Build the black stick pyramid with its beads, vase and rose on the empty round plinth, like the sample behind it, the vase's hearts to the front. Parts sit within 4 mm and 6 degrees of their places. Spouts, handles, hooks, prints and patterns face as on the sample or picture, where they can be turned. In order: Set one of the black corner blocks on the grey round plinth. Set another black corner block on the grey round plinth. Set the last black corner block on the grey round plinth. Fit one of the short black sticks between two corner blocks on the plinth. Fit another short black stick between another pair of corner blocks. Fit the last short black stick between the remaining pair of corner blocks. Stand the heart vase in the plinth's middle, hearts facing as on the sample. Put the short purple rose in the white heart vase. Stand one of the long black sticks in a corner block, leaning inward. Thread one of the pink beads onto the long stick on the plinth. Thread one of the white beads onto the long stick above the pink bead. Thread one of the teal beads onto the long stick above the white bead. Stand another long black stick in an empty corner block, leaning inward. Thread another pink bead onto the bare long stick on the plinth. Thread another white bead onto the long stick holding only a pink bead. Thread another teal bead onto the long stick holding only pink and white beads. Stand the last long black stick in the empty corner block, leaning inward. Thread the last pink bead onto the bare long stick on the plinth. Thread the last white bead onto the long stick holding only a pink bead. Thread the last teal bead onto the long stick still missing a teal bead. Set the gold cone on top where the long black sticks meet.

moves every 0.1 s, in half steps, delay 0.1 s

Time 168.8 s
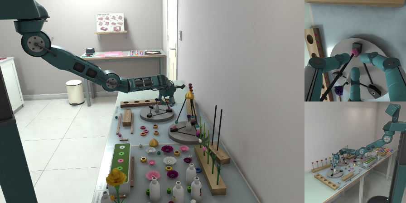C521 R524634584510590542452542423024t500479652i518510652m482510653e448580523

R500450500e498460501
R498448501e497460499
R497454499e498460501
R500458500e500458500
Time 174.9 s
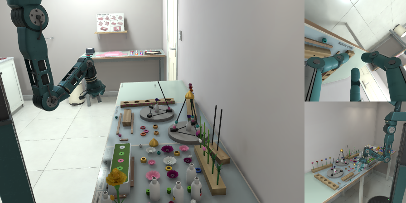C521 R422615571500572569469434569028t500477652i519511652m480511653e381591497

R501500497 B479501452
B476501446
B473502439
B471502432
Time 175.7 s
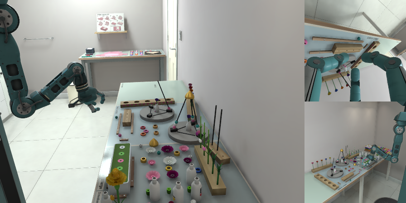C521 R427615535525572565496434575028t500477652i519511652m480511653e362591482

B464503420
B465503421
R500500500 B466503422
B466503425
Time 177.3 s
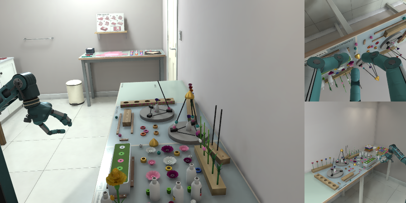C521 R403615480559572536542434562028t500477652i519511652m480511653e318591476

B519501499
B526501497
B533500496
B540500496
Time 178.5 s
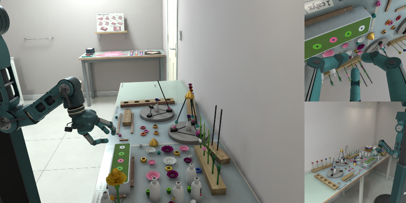C521 R456615455558572538540434564028t500477652i519511652m480511653e368591451

B570499503
B570499503
B569500505
B566500506
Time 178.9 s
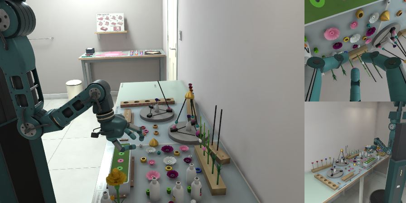C521 R484615443557572538540434564028t500477652i519511652m480511653e395591437

B562500504
B558500503
B554500504
B548500504
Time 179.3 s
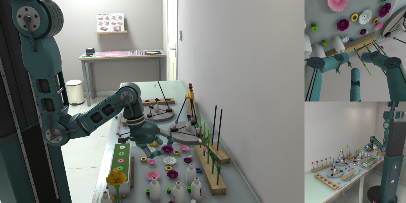C521 R508615432557572539539434564028t500477652i519511652m480511653e420591426

B542500503
B535500503
B527500502
B520500502
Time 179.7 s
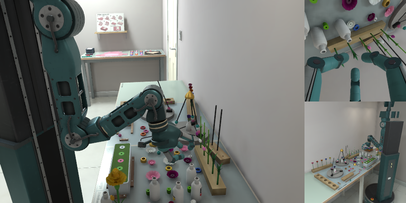C521 R524616426556572540539434565028t500477652i519511652m480511653e438591418

B513500501
hold
hold
hold
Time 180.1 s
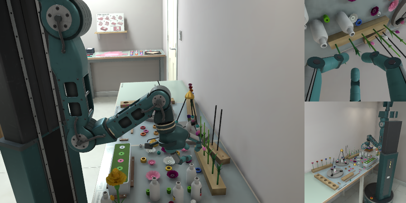C521 R528615424556572540539434565028t500477652i519511652m480511653e443591415

hold
hold
hold
hold
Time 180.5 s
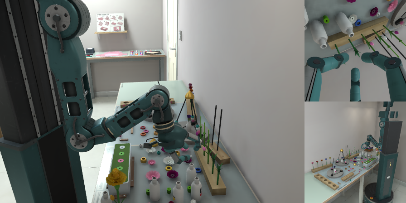C521 R528615424557572540538434565028t500477652i519511652m480511653e443591415

hold
hold
Rt500495500i487493497
Ri481489490
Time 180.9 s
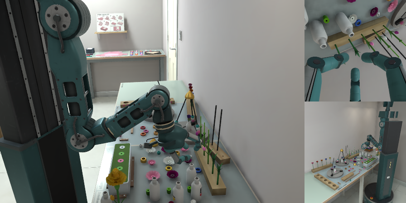C521 R528615425557572540538434565028t500477652i519511652m480511653e443591415

Ri481489489
Ri482490487
Ri484491486
Ri485491485
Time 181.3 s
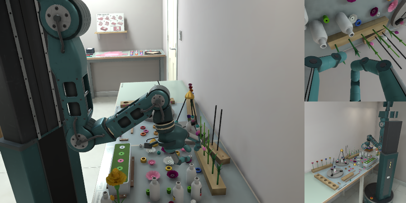C521 R528615424556572540538434565019t500472652i497498640m480511653e443591415

Ri486492484
Ri491495486
Ri495497489
Ri498499491
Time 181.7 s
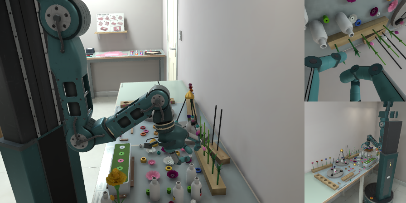C521 R528615425557572540538434565031t500473652i482490622m480511653e443591415

Ri499499492
Ri499499492
Rt500504498i499500492
R503502505496494500500t500506496i500500492
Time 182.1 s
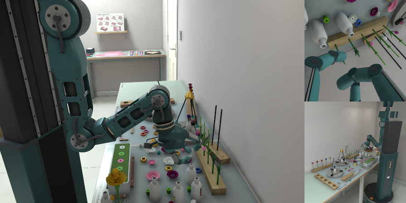C521 R528615425557572540538434565032t500472652i480489612m480511653e443591415

R510504513489486501500i500500492
R517506527481472504500t500504497i501500493
R524506535475462505500t500502498i501501493
R534502536471456505500
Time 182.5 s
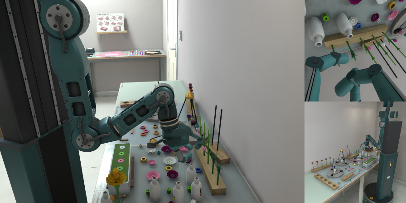C521 R530616429549577540528442576027t500479648i481489603m480511653e447591416

R543498531471454505500
R551492522473454508500
R558484513472452511500
R559478508474452515500
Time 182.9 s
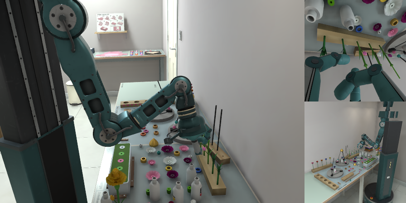C521 R540616434531588536501461592026t500480647i481489599m480511653e462589419

R559476506476454518500
R555476513477456524500
R552476519476458527500
R544476526475460530500
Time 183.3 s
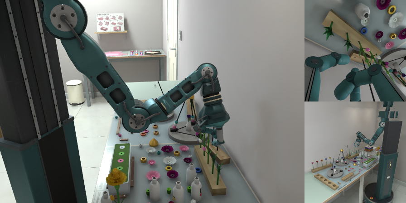C521 R552611436505597526473476593026t500480647i481489599m480511653e483581424

R538476531475460530500
R533476534477460529500
R527478531479464528500
R517482522484474520500
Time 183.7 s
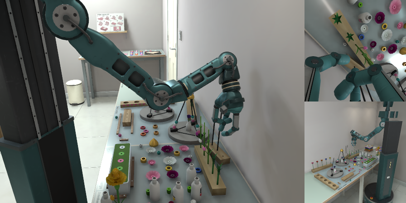C521 R559606442477597505450484585026t500480647i481489599m480511653e501566433

R511488515491484512500
R505494504496492505500
R501498502
hold
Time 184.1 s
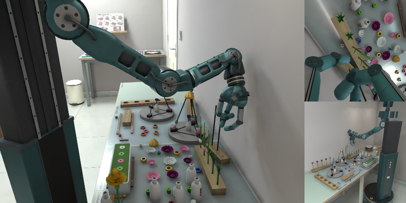C521 R561603445469595496443485580026t500480647i481489599m480511653e508557439

hold
R500502500
R500510500e499510498
R499522498e499524498
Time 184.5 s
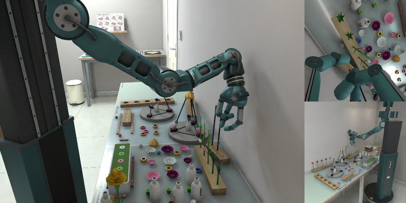C521 R561604445469595496443485580026t500480647i481489599m480511653e507558439

R499536498e499536498
R500548500e499542498
R500552500e500542500
R500544500e500540500
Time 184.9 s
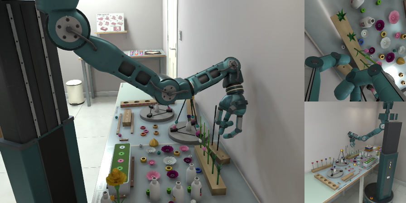C521 R561613445469595496443485581026t500480647i481489599m480511653e507564439

R500536500e500538500
R500534500e500538500
R500538500e500540500
R500540500e500540500
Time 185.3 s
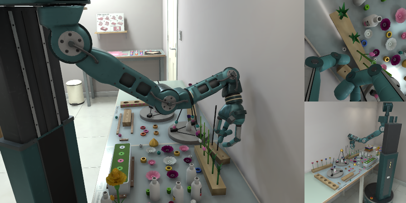C521 R561621445469595496443485581026t500480647i481489599m480511653e507573439

R500538500e500540500
R500526500e503538501
R500510500
hold
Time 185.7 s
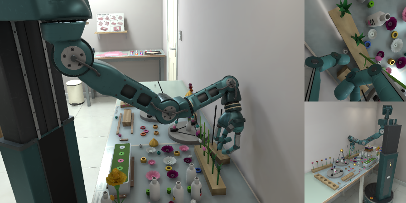C521 R561628445469595496443485581026t500480647i481489599m480511653e507582439

hold
hold
hold
R500514500
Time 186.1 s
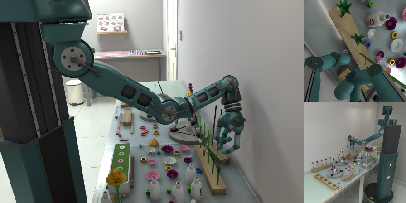C521 R561628445469595496443485581026t500480647i481489599m480511653e507582439

R500526500
R497534499
R498538501
R498540501
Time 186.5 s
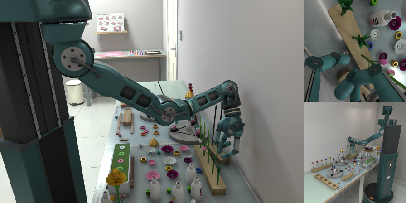C521 R561634445469595496443485581026t500480647i481489599m480511653e507583439

R500540500
R500540500
R500542500
R500546500
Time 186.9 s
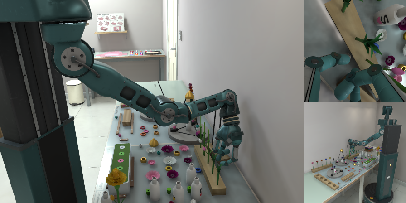C521 R561643445469595496443485581026t500480647i481489599m480511653e506584439

R500548500
R500538500
R500524500
R500512500
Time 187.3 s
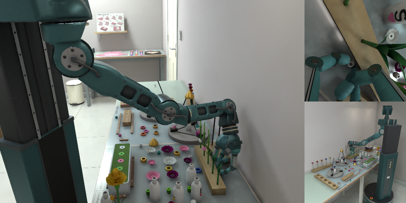C521 R561652445469595496443485581026t500480647i481489599m480511653e507583439

hold
hold
Rt500509500m507496500
hold
Rm507496500
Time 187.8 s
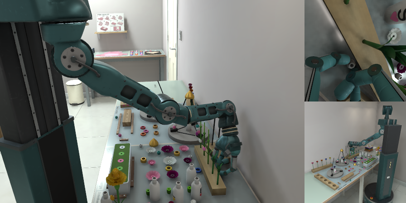C521 R561653445469595496443485581025t500481647i481489599m481511653e507582439

Rt500504499m505497499
Rt500507494m508495498
Rt500506495m511494496
Rm513492495
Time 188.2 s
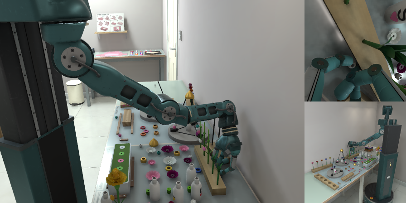C521 R561653445469595496443485581018t500487648i481489599m485509654e507582439

Rt500507494m516491492
Rt500509493m517490490
Rt500512492
hold
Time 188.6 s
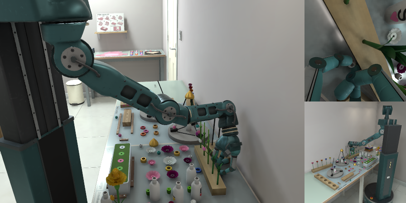C521 R561653445469595496443485581017t500484647i481489599m488507653e507583439

hold
R500486500
R500468500
R500448500
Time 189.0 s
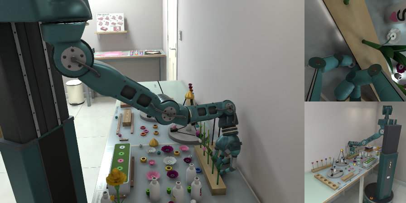C521 R561652445469595496443485581017t500484647i481489599m488507653e507583439

R500434500
R500422500
R500414500
R506410503503502494500
